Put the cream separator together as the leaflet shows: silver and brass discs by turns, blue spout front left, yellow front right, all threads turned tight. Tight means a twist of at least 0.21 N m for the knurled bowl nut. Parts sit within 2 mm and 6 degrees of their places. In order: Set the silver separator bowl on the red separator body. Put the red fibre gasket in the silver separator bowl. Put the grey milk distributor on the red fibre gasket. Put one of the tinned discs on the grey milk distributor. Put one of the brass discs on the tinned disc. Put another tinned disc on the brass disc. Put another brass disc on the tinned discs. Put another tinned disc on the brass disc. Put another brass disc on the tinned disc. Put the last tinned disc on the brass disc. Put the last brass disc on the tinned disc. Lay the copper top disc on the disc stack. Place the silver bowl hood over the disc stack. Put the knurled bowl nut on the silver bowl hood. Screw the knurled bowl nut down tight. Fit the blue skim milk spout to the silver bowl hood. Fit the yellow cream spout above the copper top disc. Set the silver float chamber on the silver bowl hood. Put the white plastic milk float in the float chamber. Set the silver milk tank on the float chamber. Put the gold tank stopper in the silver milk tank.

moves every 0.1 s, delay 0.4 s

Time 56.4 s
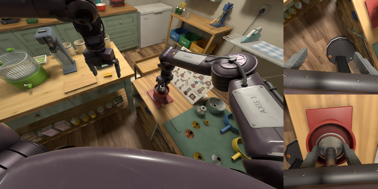C554 R541645370500600500589500547056e568549303 L459584340500600500599500488110e407504285

R501498497
hold
hold
hold
R501499498500500500510
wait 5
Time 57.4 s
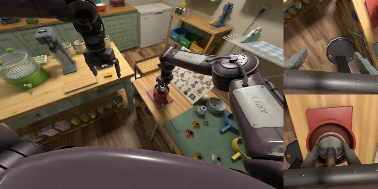C554 R541645370500600500589500547056e568549303 L459584340500600500599500488110e407504285

R502495497
R504486494
R512485487e517487496
R522494475e534487491
R530503466e545493486
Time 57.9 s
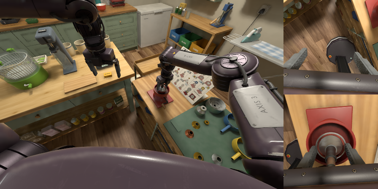C554 R541645370500600500588500547066e568549303 L459584340500600500599500488110e407504285

R534508462e545497483
R535511461e541499481
R534513460
R534513461500500500505
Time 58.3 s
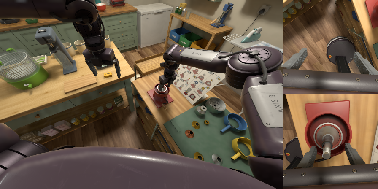C554 R547641364500600501588500547066e579543301 L459584340500600500599500488110e407504285

R534513461
R534514461
R534515461499500500500
R534515461
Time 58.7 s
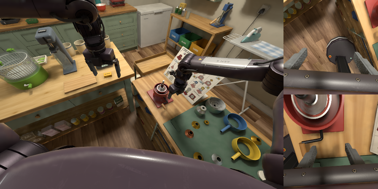C554 R561646347500600501589500547066e598542291 L459584340500600500599500488110e407504286

R533515461e529516463
R533515462e526519462
R534514462e523517460
R530512466e517511462
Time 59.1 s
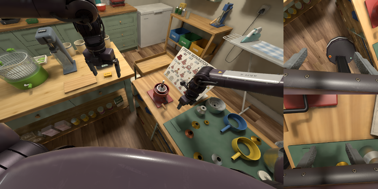C554 R576652331500600501588500547071e614544278 L459584340500600500599500488110e407504286

R524511472
R515506483
R505503492
R500500498
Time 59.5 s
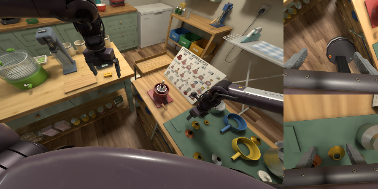C554 R591659314500600500588500547071e626551260 L459584340500600500599500488110e407504286

hold
hold
hold
R499499499
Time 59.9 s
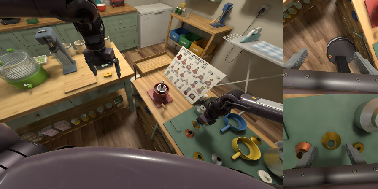C554 R598662306500600500588500547071e629553251 L459584340500600500599500488110e407504286

R498499500
hold
hold
hold
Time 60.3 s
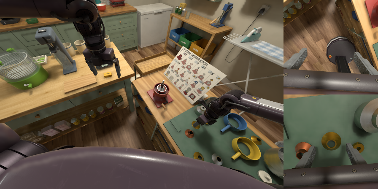C554 R598662306500600500588500547071e629553251 L459584340500600500599500488110e407504286

hold
R501506499
R502512499
R501515499
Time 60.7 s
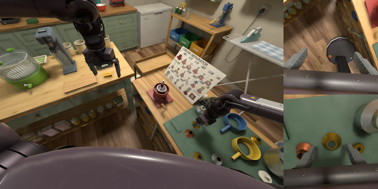C554 R598662306500600500588500547071e629553251 L459584340500600500599500488110e407504286

R499515500
R499512500
R500508499
R499505499
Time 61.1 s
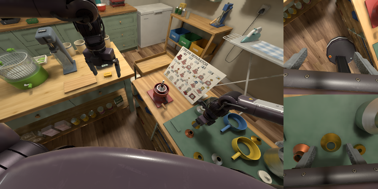C554 R599666306500600500589500547071e629554252 L459584340500600500599500488110e407504286

hold
R499501499
hold
R500500499
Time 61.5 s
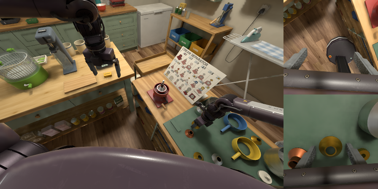C554 R599671306500600500589500547071e628556255 L459584340500600500599500488110e407504286

R500500499500500500476
hold
hold
hold
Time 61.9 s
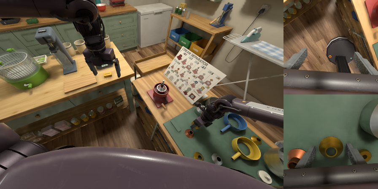C554 R598672306500600500588500547071e628556255 L459584340500600500599500488110e407504286

hold
hold
hold
hold
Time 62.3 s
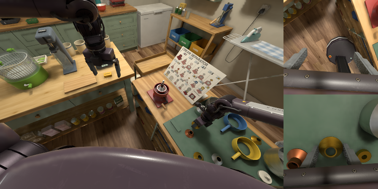C554 R599672306500600500588500547056e628556255 L459584340500600500599500488110e407504286

R497489502
R493478506
R484473516
R475473525
R470473530e486490532
R470473532
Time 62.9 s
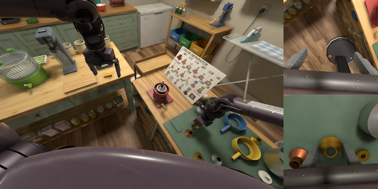C554 R598669307500600500588500547056e628556255 L459584340500600500599500488110e407504286

R470472532
R469472531
R470472531
R470472531
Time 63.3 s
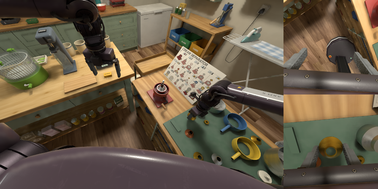C554 R587657319500600500588500547056e625552263 L459584340500600500599500488110e407504286

R470472531e471486530
R469472532e466479530
R470472532e465480527
R470472531e461480525
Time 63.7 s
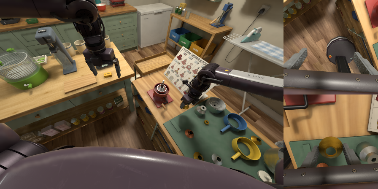C554 R574645333500600500589500547056e616549276 L459584340500600500599500488110e407504286

R471472530e458481523
R471472531e456486521
R470477531e451487519
R471482531e447493518
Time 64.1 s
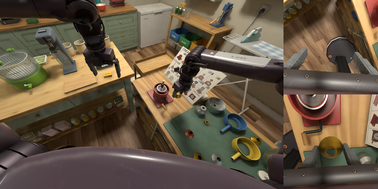C554 R561633348500600500589500546056e603541288 L459584340500600500599500488110e407504286

R475490527
R480498520
R490501510
hold
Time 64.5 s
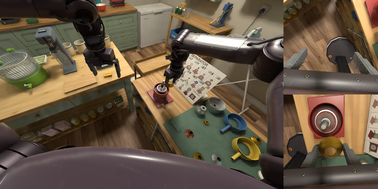C554 R548623362500600499588500547056e584533297 L459584340500600500599500488110e407504286

hold
hold
hold
hold
